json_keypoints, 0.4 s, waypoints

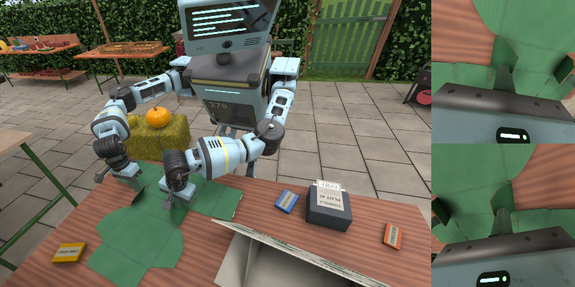R 627 -187 64, 0 18 -98, 1 -98 -18, 0. L 627 6 62, -1 -19 -98, 1 -98 19, 0. Base. Camera 941 347 657, -70 -37 -62, -41 91 -9
{"right": {"points": [627.3, -208.5, 182.2, 627.4, -177.3, 65.9, 627.6, -197.0, 62.4]}, "left": {"points": [627.7, 28.9, 180.1, 627.1, -3.9, 64.3, 627.0, 15.7, 60.4]}, "base": [0.0, 0.0, 0.000]}

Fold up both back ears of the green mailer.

{"right": {"points": [631.6, -236.3, 229.8, 630.9, -216.4, 110.0, 631.3, -253.9, 109.6]}, "left": {"points": [598.6, 58.8, 230.6, 601.4, 37.6, 111.1, 601.3, 74.3, 110.3]}, "base": [-0.9, 0.2, 0.000]}
